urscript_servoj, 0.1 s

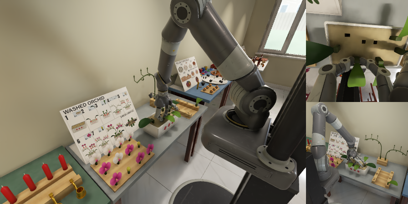R joints -36 39 -42 126 34 36 41, 477 -27 98, -2 -7 -100, 3 -100 7, 11, tips 0 -18 175, 30 126 155, 0 16 177, -30 126 155. Torso joints 752. Base. Camera 24 621 642, 56 -67 -48, -76 -65 3
servoj([-0.6262, 0.6779, -0.7290, 2.2043, 0.5895, 0.6312, 0.7140])
rq_move(237)
set_thumb([0.000, -0.018, 0.175])
set_index([0.030, 0.126, 0.155])
set_middle([0.000, 0.016, 0.177])
set_ring([-0.030, 0.126, 0.155])
set_torso([0.752])
set_base([0.000, 0.000, 0.0000])

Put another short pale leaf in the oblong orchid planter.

servoj([-0.6277, 0.6760, -0.7309, 2.2048, 0.5875, 0.6332, 0.7148])
rq_move(254)
set_thumb([0.000, -0.011, 0.172])
set_index([0.030, 0.125, 0.156])
set_middle([0.000, 0.004, 0.172])
set_ring([-0.030, 0.126, 0.156])
set_base([0.000, 0.000, -0.0005])
